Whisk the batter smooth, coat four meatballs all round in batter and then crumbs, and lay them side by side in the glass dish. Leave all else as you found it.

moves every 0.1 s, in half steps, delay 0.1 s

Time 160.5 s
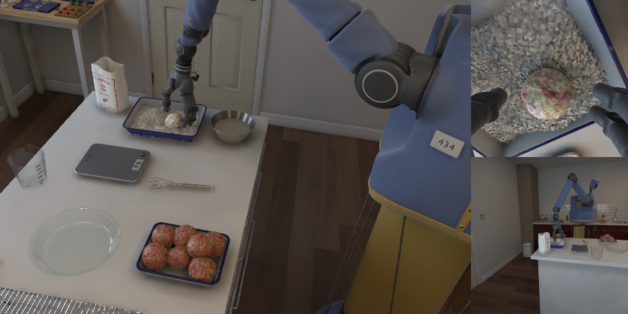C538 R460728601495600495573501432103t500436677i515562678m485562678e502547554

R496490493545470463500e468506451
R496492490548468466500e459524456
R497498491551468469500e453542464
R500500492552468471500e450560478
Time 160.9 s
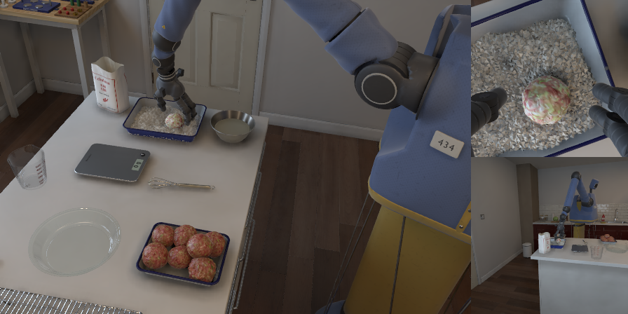C538 R459726601516594530587501451104t500436677i515562678m485562678e496548545

R502502493550470475500e454574494
R502502493547474480500e457582507
R503502494547474483500e457592510
R504502496546474485500
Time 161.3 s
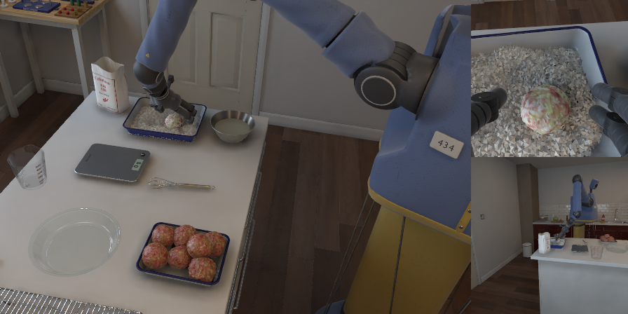C538 R459726601519575563596501470104t500436677i515562678m485562678e488561545

R506504495541476489500
R504502496537480493500
R504502499523488495500
hold
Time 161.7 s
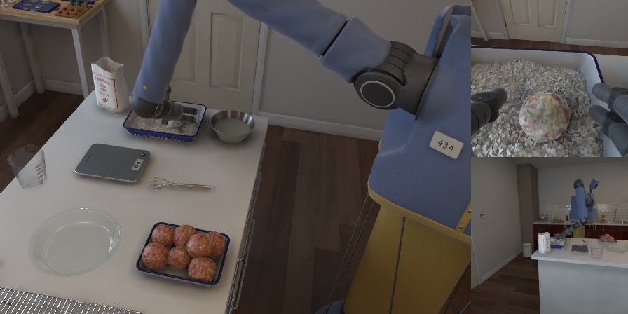C538 R459727600513557581599500484104t500436677i515562678m485562678e481574541

hold
hold
hold
hold
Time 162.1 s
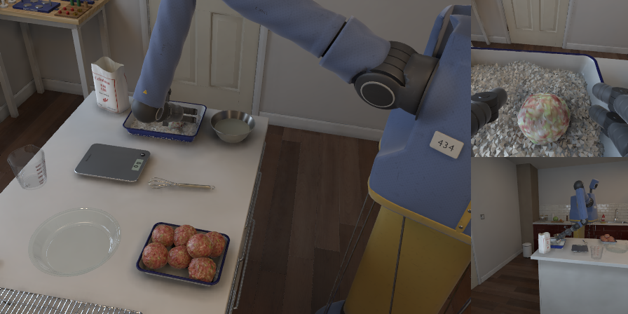C538 R459727600513556582599500484104t500436677i515562678m485562678e481575541

hold
R503496500501500501500
hold
hold
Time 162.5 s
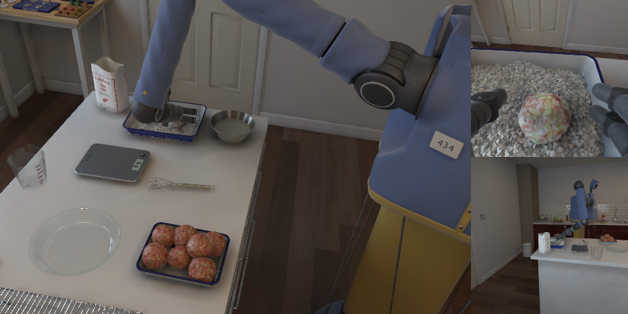C538 R459727600513556582599500484104t500436677i515562678m485562678e480575541

R499508499t500507500i500495500m500495500
R494520497t500514500i500488500m500488500
R496532498
R499538499t500508500i500488500m500488500
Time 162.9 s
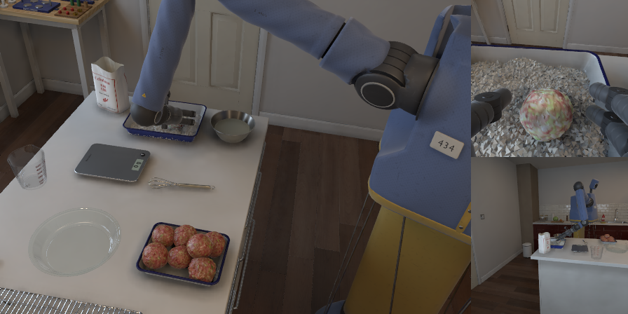C538 R458731600513556582599500484084t500447677i515553678m485553678e479580543

R503534500i500488500m500488500
R503524500t500503500i500488500m500488500
R503510500t500511500i500488500m500488500
Rt500511500i500489500m500489500
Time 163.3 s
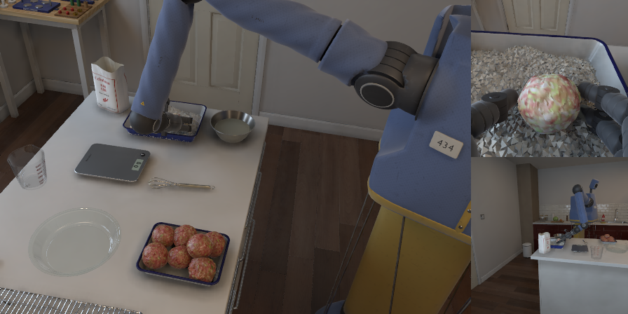C538 R457737600513556582599500484066t500452677i515541678m485540678e479586545

Rt500512500i500495500m500495500
Rt500500499i500494500m500494500
Rt500504499i500497499m500497499
Rt500505499i500495499m500495499
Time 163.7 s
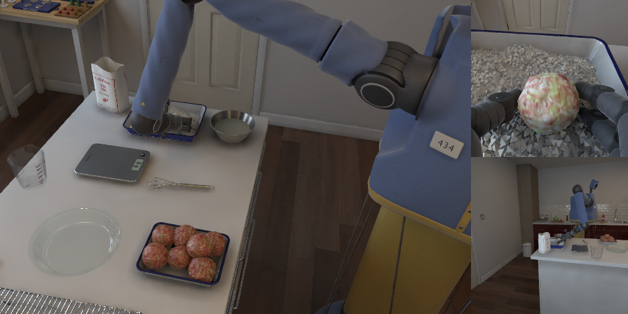C538 R457737600513556582599500484059t500455677i515537679m485537679e479586545

hold
hold
hold
Rt500505499
